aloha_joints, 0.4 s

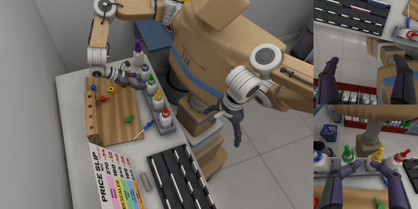R joints 103 25 -125 88 -59 68 81, 261 -168 1031, -73 39 -56, 37 92 15, 20, tips 0 -19 145, 0 18 146. L joints 161 45 -110 138 -74 56 -87, 220 269 1206, 0 0 -100, 0 -100 0, 126, tips 0 75 146, 0 -74 147. Torso joints 564. Base. Camera 608 442 1876, -32 -46 -83, -82 57 0
[2.818, 0.777, -1.913, 2.408, -1.284, 0.983, -1.516, 1.00, 0.000, 0.075, 0.146, 0.000, -0.074, 0.147, 1.806, 0.442, -2.190, 1.543, -1.029, 1.190, 1.416, 0.16, 0.000, -0.019, 0.145, 0.000, 0.018, 0.146, 0.564, 0.000, 0.000, 0.000]

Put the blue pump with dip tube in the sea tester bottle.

[2.818, 0.777, -1.913, 2.407, -1.285, 0.983, -1.517, 1.00, 0.000, 0.075, 0.146, 0.000, -0.074, 0.147, 1.799, 0.168, -2.140, 1.546, -0.881, 0.756, 1.403, 0.12, 0.000, -0.019, 0.146, 0.000, 0.018, 0.146, 0.564, 0.000, 0.000, 0.000]
